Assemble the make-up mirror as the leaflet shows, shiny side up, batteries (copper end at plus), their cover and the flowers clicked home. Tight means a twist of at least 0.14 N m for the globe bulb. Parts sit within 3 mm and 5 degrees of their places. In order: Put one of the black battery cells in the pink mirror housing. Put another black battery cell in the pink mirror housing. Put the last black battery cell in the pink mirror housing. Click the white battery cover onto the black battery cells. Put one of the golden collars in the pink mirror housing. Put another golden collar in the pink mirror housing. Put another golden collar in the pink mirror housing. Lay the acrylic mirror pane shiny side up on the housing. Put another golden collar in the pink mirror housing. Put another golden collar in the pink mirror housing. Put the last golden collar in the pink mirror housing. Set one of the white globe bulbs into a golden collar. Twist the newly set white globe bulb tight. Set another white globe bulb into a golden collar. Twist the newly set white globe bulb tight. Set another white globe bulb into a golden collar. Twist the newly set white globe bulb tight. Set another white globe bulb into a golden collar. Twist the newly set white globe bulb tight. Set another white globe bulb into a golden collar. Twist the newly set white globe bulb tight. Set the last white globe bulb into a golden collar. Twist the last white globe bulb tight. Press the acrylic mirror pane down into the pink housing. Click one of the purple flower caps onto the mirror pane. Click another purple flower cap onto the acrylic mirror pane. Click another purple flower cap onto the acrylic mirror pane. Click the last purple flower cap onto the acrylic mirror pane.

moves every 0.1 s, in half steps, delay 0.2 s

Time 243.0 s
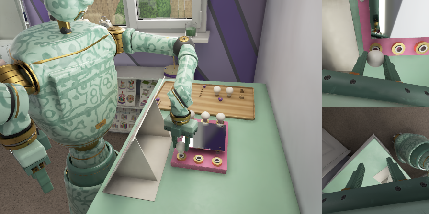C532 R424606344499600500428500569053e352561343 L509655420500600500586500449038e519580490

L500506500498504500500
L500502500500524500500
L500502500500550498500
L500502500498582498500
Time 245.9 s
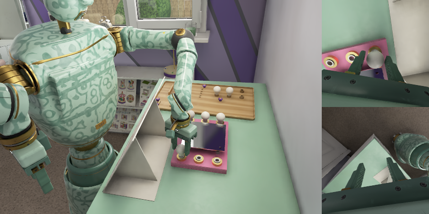C532 R424606344499600500428500569053e352561343 L509658420500600500423500564048e518570485

L500498500500386502500
L500500500500384502500
L500500502502386502500
L500500502502386502500
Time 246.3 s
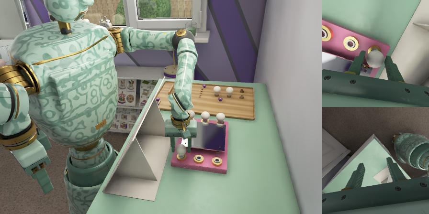C532 R424606344499600500428500569053e353562343 L509658420500600500400500501048e518572486

L500500502502386502500
L500500502502386502500
L500498500502384500500
L500498500500384500500
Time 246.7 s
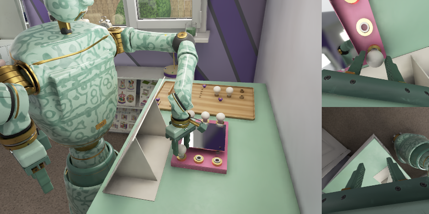C532 R424606344499600500428500569053e353562343 L509658420500600500432500427048e519575487

L498500502500386502500
L500500502500386502500
L500500502502386502500
L500498500502390502500e500510502
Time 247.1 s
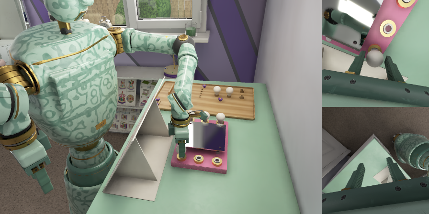C532 R424606344499600500428500569053e353562343 L509658420500600500509500400048e519578488

L500500500500406502500
L498500500500430500486
L498500502500460500500
L500498500500486500500
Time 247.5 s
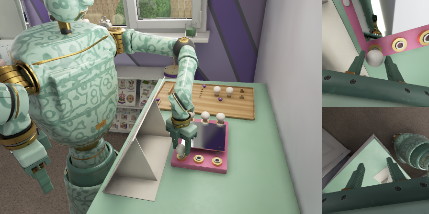C532 R424606344499600500428500569053e353562343 L509658420500600500576500435048e519581489

hold
L500498500500504500500
L500498500500526500500
L500498500500552500500
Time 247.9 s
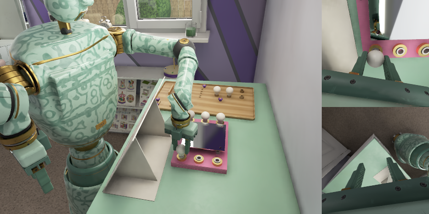C532 R424606344499600500428500569053e353562343 L509658420500600500586500450038e519582490

L500498500500582498500
L500498500498602498500
L500498500498612498500
L498498500498614498500
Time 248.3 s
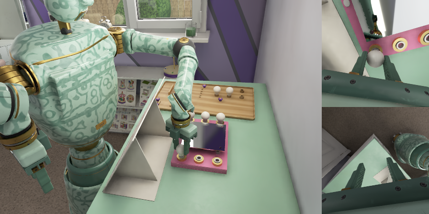C532 R424606344499600500428500569053e353562343 L509658420500600500564500423038e519580489

L498498498498616496500
L498498498496616498500
L498498498496616498500
L498498498498616498500
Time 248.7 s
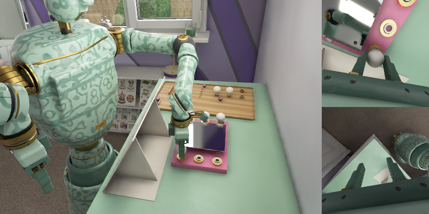C532 R424606344499600500428500569053e353562343 L509658420500600501487501401038e519577487

L498498498498614500500
L498498498498614500500
L498498498498614498500
L498498498496614498500
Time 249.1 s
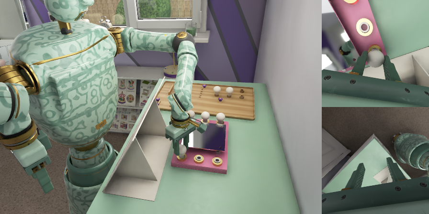C532 R424606345499600500428500569053e353562343 L509658420500600501417501444038e518574486

L498498498498614498500
L498498498498612498500
L498498498498594498500e496484494
L498498498498570498500
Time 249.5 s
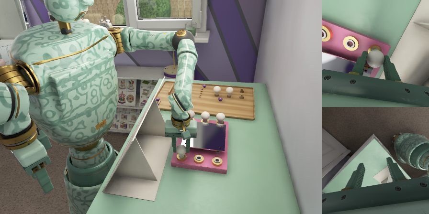C532 R424606345499600500428500569053e353562343 L509658420500600500403500523038e518572485

L498498498498538498500
L498498498498514498500
hold
hold
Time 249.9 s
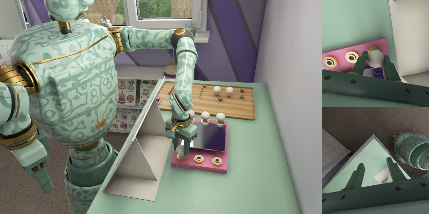C532 R424606344499600500428500569053e352562343 L509658420499600501427499568038e517569484

L498498498498500498510
L498498498498500498509
hold
hold
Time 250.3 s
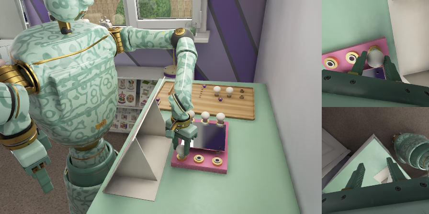C532 R424606344499600500428500569053e352562343 L509658420500600501428499569049e517569484

L500500502498486500500
L500500500500462502500
L500500500500434502500
L500498500500406502500
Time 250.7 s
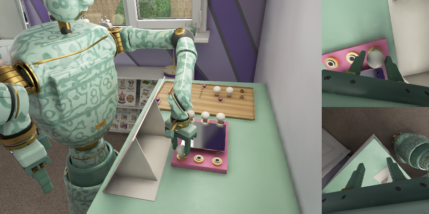C532 R424606344499600500428500569053e352562343 L509658420500600500427500569047e518569484

L500498502500390502500
L500498502502386502500
L498500502502386502500
L500500500502384502500
